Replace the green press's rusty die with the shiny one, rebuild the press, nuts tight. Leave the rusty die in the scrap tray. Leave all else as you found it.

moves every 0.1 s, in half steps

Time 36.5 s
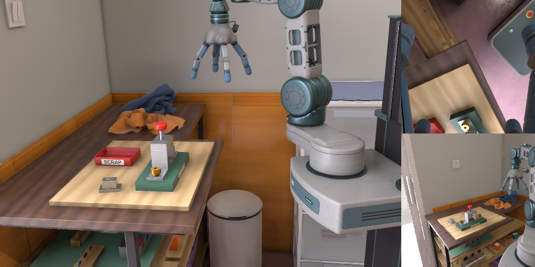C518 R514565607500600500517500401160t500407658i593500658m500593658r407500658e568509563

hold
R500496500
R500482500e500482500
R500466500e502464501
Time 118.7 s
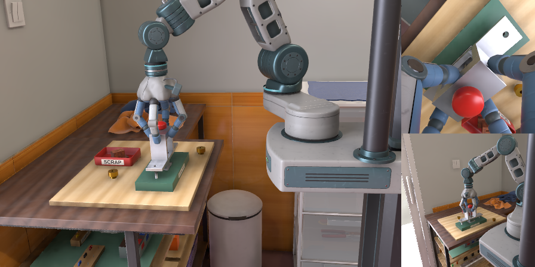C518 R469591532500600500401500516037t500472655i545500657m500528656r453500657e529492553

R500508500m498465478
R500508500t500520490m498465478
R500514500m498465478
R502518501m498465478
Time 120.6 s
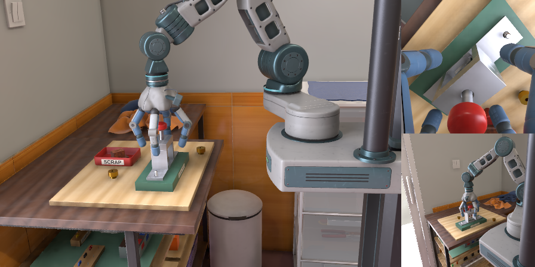C518 R469598532500600500401500516092t500444657i564500657m500555657r434500657e526494552

Ri493500500r507500500
R500496500t500499500i494500500r508500500
R500478500
R500456500
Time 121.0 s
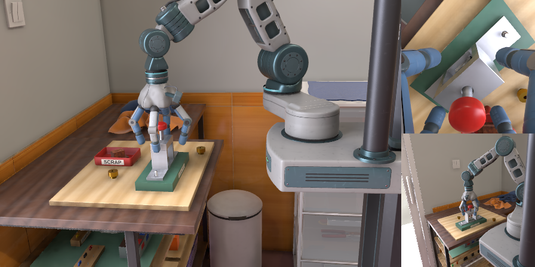C518 R469596532500600500401500516094t500443657i558500658m500557657r442500657e527493552

R504430505500498500500
R509412512500494500500t500506500i494500500m500494500r506500500
R523416533500480500500t500512500i488500500m500488500r512500500
R539438555500466500500t500512500i488500500m500488500r512500500
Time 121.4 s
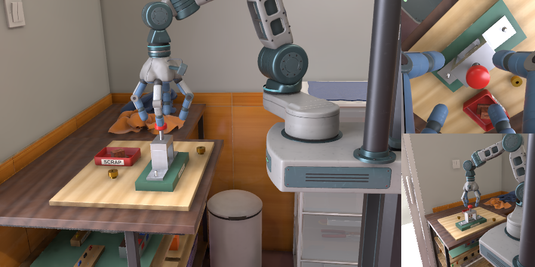C518 R472578537499600500400500506080t500451657i550500658m500550657r450500657e536489555

R551482571501458498500t500512500i488500500m500488500r512500500
R555522577501454498500t500512500i488500500m500488500r512500500
R553548575500454500500t500512500i488500500m500488500r512500500
R551562571500458500500t500507500i488500500m500489500r512500500
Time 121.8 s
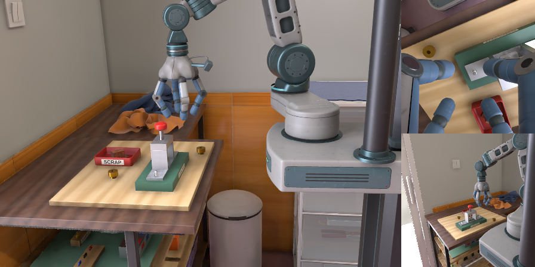C518 R484583553500600499404500473051t500466657i537500658m500536657r463500658e548487561

R548570566500460500500t500507498i488500497m500489497r511500497
R542574560501462498500t500503500i496500500m500496500r504500500
R540574553503466500500t500508498i488500496m500489496r512500496
R533570545502472501500t500516493i476500489m500477489r524500489
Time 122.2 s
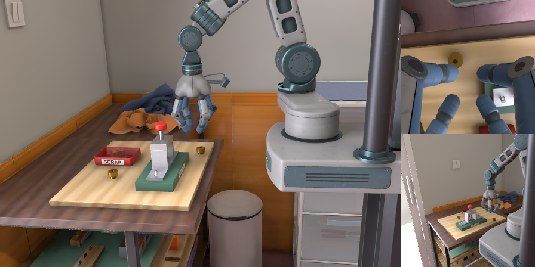C518 R493599565500600500415500448034t500473656i525500655m500526655r474500655e549488564

R523558533500482500500t500503499i494500498m500495498r505500498
R514544521500488500500t500493503i510500504m500509504r491500504e488512509
R506526509r484500507
hold
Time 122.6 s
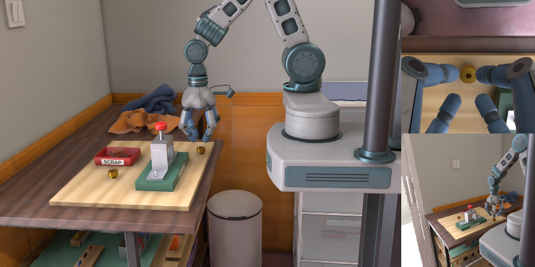C518 R495607569500600500419500442039t500470657i528500657m500528656r472500657e546491566

hold
hold
R501522498
R500544500
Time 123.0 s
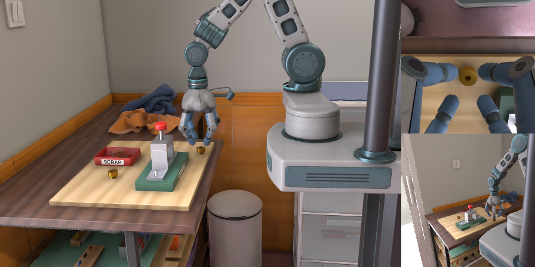C518 R495609569500600500419500442042t500469657i530500658m500530657r470500657e544491566

R498548499
R500538500
R500520500
R500506500
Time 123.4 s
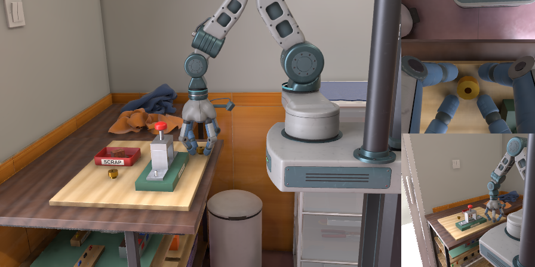C518 R495617569500600500419500442042t500469657i530500658m500530657r470500657e538494566

hold
Rt500506500i494500500m500495500r506500500
Rt500502499i497500499m500499499r502500499
Rt500506498i490500497m500491497r509500497
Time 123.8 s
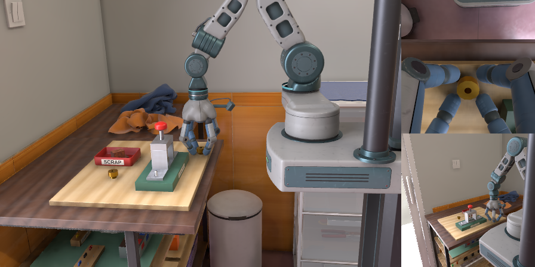C518 R495617569500600500419500442036t500473657i527500657m500528657r473500657e538494566

R500502500t500505500i495500500m500496500r504500500
Rt500503501m500493501
Rt500502501i498500501m500499502r501500502
Rt500504501i497500501m500497501r503500501
Rt500501500i499500500m500499500r501500500
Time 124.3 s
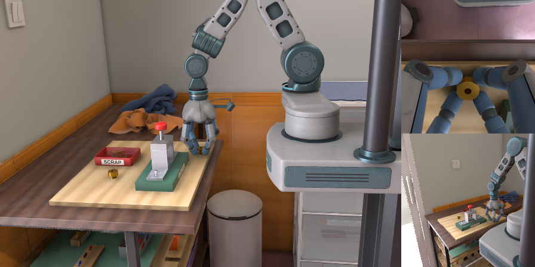C518 R495617569500600500419500442026t500477657i522500657m500522657r477500657e538494566

Rt500505497i491500496m500491496r508500496
Rt500508495i485500492m500485493r514500493
Rt500509495
Rm500486493
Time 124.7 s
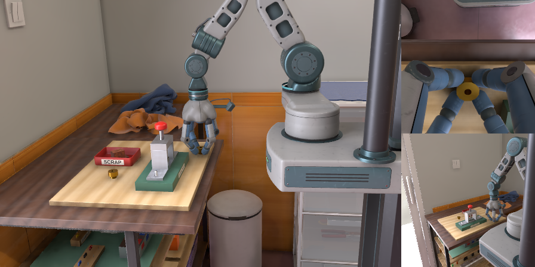C518 R495617569500600500419500442021t500480656i520500656m500520657r479500656e538494566

hold
Rt500507497
hold
R498494499
R497476498
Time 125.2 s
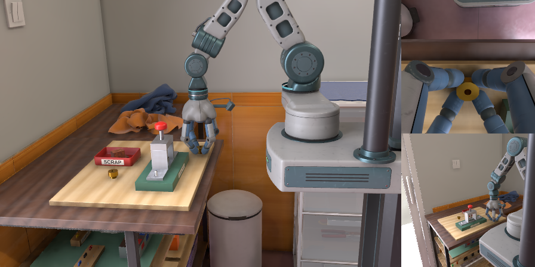C518 R495616569500600500419500442021t500480656i520500656m500520657r479500656e538494566

R492454494
R473436482
R451428465t500509496i485500492m500485492r515500492
R432434451t500510495i482500490m500482490r517500491
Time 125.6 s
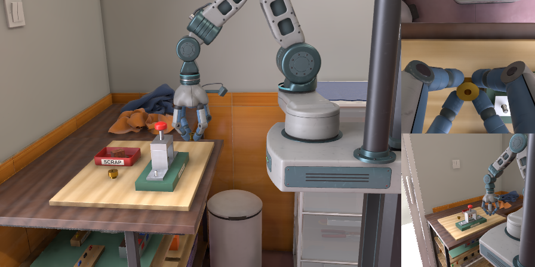C518 R488602564500600500419500442021t500480656i520500656m500520656r480500656e543490564

R424450445t500511494i480500489m500480489r519500490
R427480447
R438508456t500511495
R461524473
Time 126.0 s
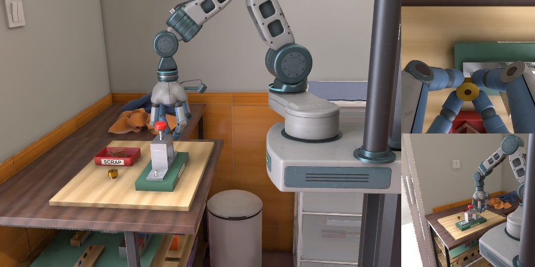C518 R473600553501600500419500442021t500480656i519500656m500519656r480500656e533492560

R484530488
R497520498
hold
Rt500509496i484500491m500484491r515500492
R502500501t500507497i487500493m500487493r512500494
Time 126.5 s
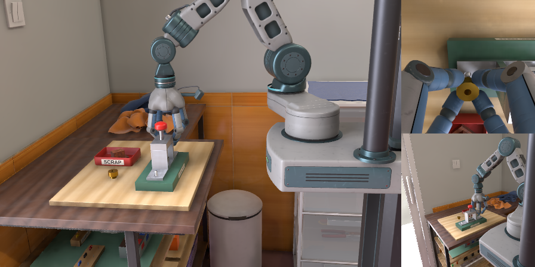C518 R472603552500600500419500442021t500480656i519500656m500519656r480500656e529493559

hold
hold
R500500500
R500502500
hold
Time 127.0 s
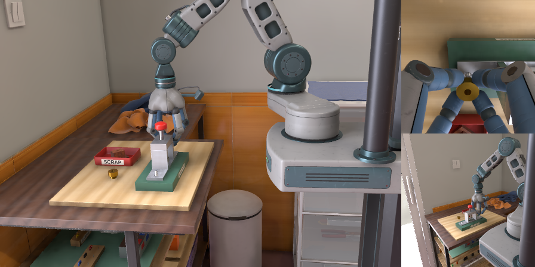C518 R472603553500600500419500442021t500480656i520500656m500520656r480500656e528493559

hold
hold
R501504498
R501508498e504506501
R501510498
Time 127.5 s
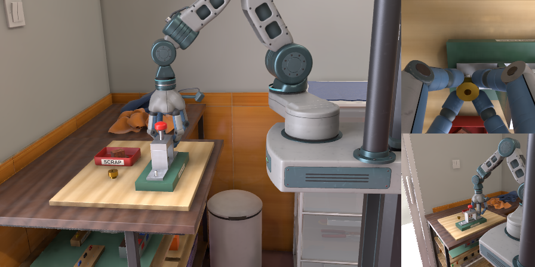C518 R473605552500600500419500442021t500480656i520500656m500520656r480500656e528494559

R501508498
R500510500
R500510500
R502510501
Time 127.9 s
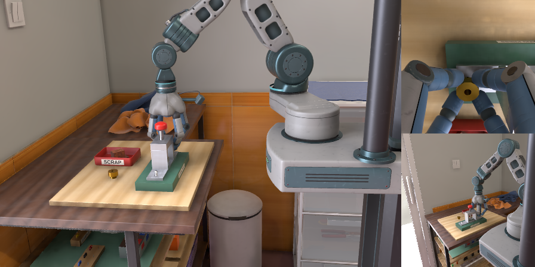C518 R473607552500600500419500442021t500480656i520500656m500520656r480500656e527495559

R500510500
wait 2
Ri486499493m500486493r514499493
Ri486499493r514499493
Rt500506498i488499495m500488495r511499495
Rt500502499i496500498m500496498r504500498
Rt500499500i501500500m500501500r499500500
Rt500497500i503500500m500503500r497500500
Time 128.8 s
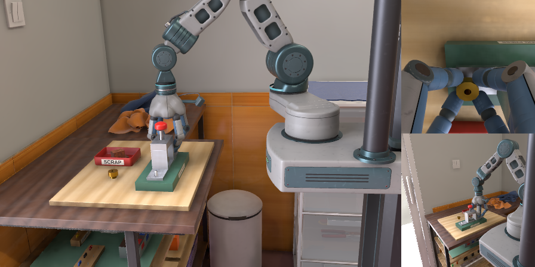C518 R473608552500600500419500442024t500478656i521500657m500521657r478500657e527495559

Rt500495500i505500500m500505500r495500500
Rt500492500i509500500m500509500r492500500
Rt500494501i507500501
Ri505500501m500505501r496500501
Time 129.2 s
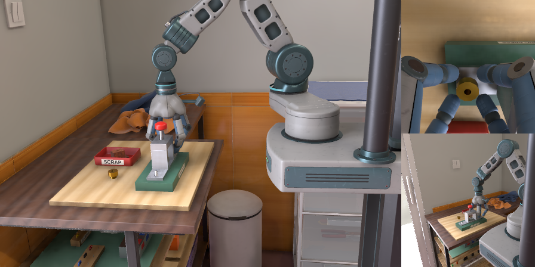C518 R473608552500600500419500442040t500471657i529500657m500529657r471500657e527495559

R500496500
R500482500t500499500
R499462502i501500500
R491438506
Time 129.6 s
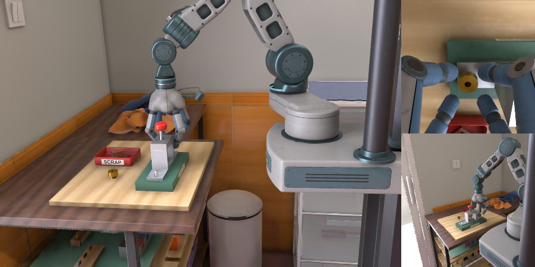C518 R472602553500600500419500442042t500470657i530500657m500530658r470500657e529494559

R477424510
R453430509
R430448502
R413478489
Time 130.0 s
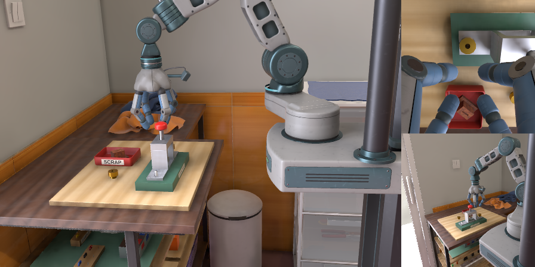C518 R461589554500600500419500442042t500469657i530500657m500530658r470500657e528493560

R407504474
R412524461
R419534451
R428540446e430542470
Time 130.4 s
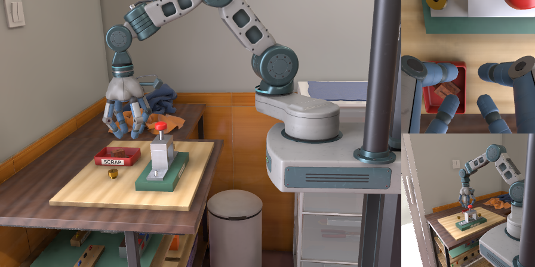C518 R443594545501600500419500442042t500469657i530500657m500530658r470500657e510499554

R436546442
R453548439
R466546442
R485540454
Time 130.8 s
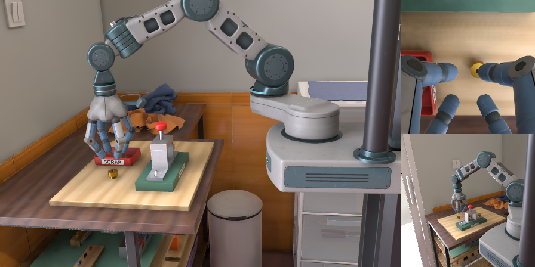C518 R434604533501600500419501442042t500469657i530500657m500530658r470500657e498507547

R496532469
R502518484
hold
R500500500
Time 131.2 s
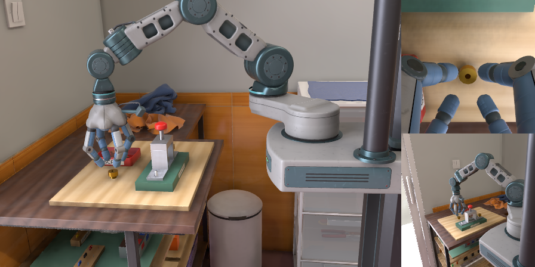C518 R434607529500600500419500442042t500469657i530500657m500530658r470500657e496509545

hold
R500504500
R500522500
R500542503
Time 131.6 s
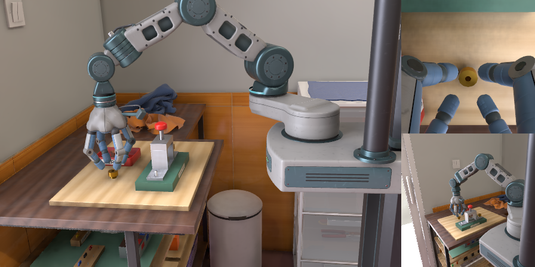C518 R434610530500600500419500442042t500469657i530500657m500530658r470500657e495510544

R499546502
R500538500
R501520498
R500508500
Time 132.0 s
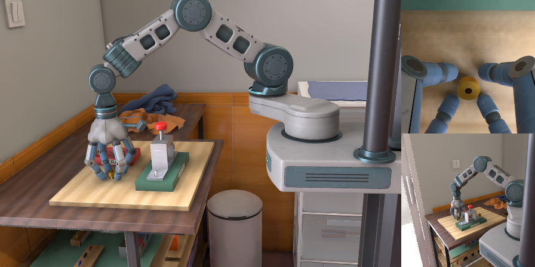C518 R433617530500600500419500442042t500469657i530500657m500530658r470500657e493513544

hold
Rt500505500i494500500m500494500r506500500
Rt500502500i498500499m500498499r502500499
Rt500505498i491500496m500490496r510500496
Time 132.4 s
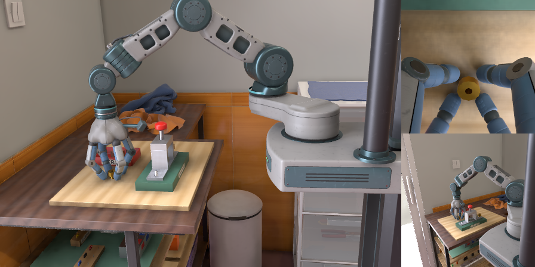C518 R433617530500600500419500442036t500472657i527500657m500527657r473500657e493513544

Rt500504500i496500500m500495500r505500500
Rt500503501i498500501m500497501r503500501
Ri500500502m500499502r500500502
Rt500504501i497500501m500497501r503500501
Rt500505500
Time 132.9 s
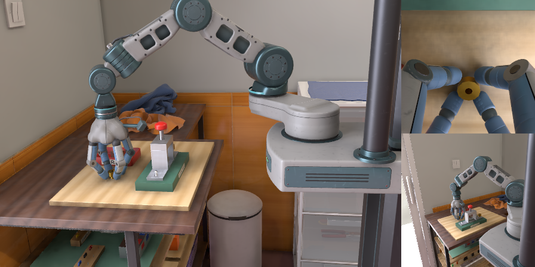C518 R433617530500600500419500442027t500476658i523500657m500522658r478500657e493513544

Rt500502499i498500499m500498499r502500499
Rt500506496i491500495m500490495r510500495
Rt500510494i483500491m500482490r517500491
Rt500512494i480500490m500480489r519500490
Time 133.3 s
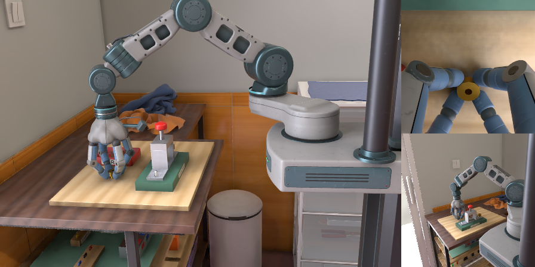C518 R433617530500600500419500442021t500480656i521500656m500520657r481500656e493513544

Ri481500490m500480489r519500489
Ri481500490
hold
R500496500
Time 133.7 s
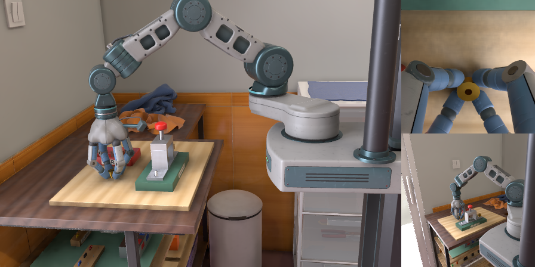C518 R433617530500600500419500442021t500480656i521500656m500519656r481500656e493513544

R500480497t500507497i487500494m500487494r512500494
R500462493
R503444477
R507434458t500508496i486500493m500485492r514500493
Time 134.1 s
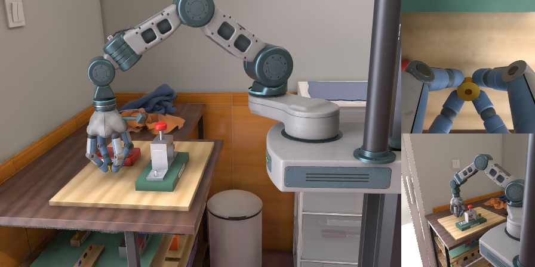C518 R434610528500600500418500442021t500480656i521500656m500520656r481500656e495510543

R525438441t500509496i484500492m500483492r516500492
R544450435t500511495i482500491m500481490r518500491e540472480
R564464438t500511494i481500489m500480489r519500489
R579478449
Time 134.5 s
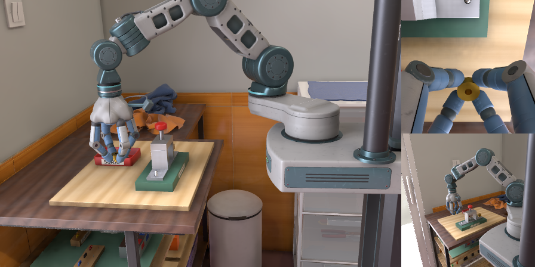C518 R442599515500600500419500442021t500480656i521500656m500519656r481500656e503503539

R588490464i481500490r519500490
R589502479
R578512496
R562518512
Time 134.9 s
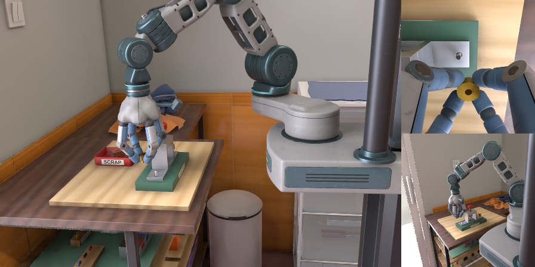C518 R461599510499600500419499442020t500480656i520500656m500519656r481500656e515497540

R538522513
R517524510
R504516505
hold
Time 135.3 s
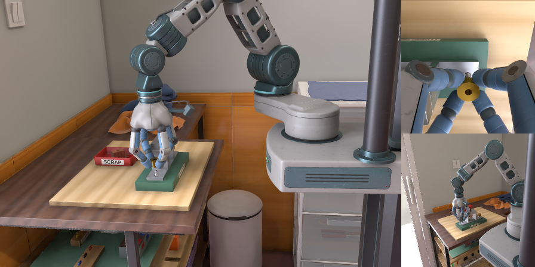C518 R466603512500600500419500442020t500480656i520500656m500519656r481500656e517497541

hold
hold
hold
hold
R501504498
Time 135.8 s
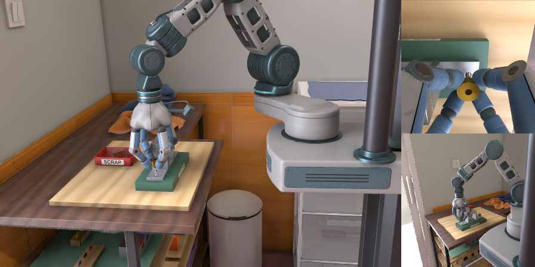C518 R466603512500600500419500442020t500480656i520500656m500519656r481500656e517497541

R501510498
R502512501
R502510501
R500510500
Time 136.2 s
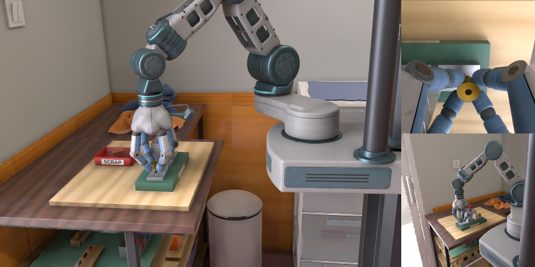C518 R466606512500600500419500442020t500480656i520500656m500519656r481500656e516497540

R498510499
R500510500
R500512500
Rt500510496i481500490
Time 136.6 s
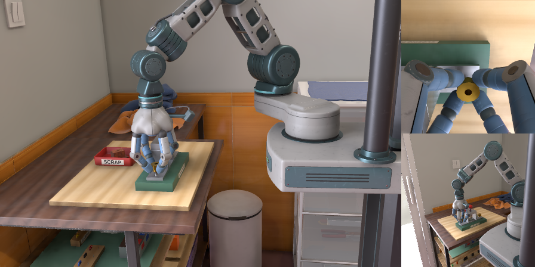C518 R466607512500600500419499442020t500480656i520500656m500519656r481500656e516498540

hold
hold
R499506502
R499500502
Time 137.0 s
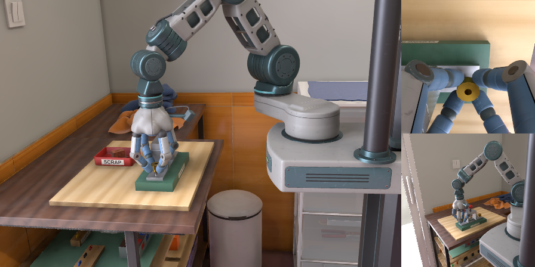C518 R466607512500600500419500442020t500479656i520500656m500519656r481500656e516498540

hold
R498502499500498500500
R501502498
R501502498500498500500
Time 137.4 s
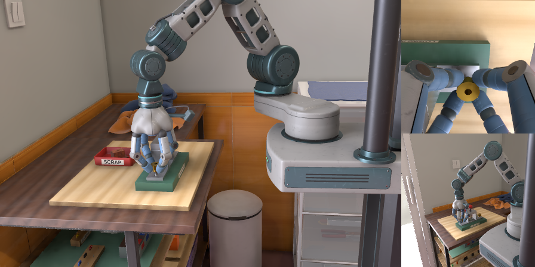C518 R466606512500600500419500441020t500480656i520500656m500519656r481500656e516497540

R503502500
R503502502
R502502504500502500500
R501502506
R496502505501504498500
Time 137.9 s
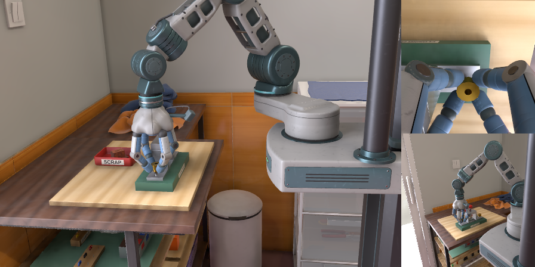C518 R466606512499600500419499442020t500480656i520500656m500519656r481500656e516497540

R495502504501504498500
R496504499
R498504496500502500500
R499502494
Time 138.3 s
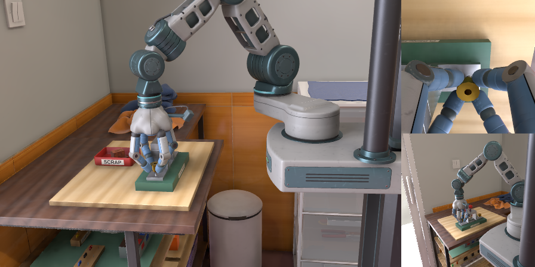C518 R466606512500600500418500443020t500480656i520500656m500519656r481500656e515498540

R501504496
R504500498500498500500
R506500499500496500500
R503500500
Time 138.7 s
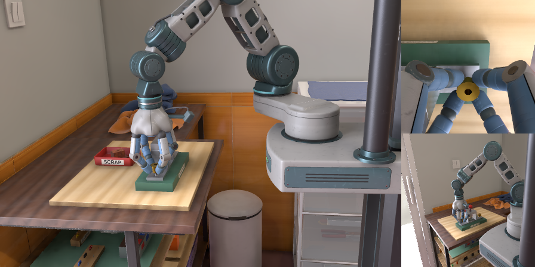C518 R466607512500600500418500442020t500480656i520500656m500519656r481500656e515498540

R502502501
R500504503
R502506501
R502504501i481499489r519499489
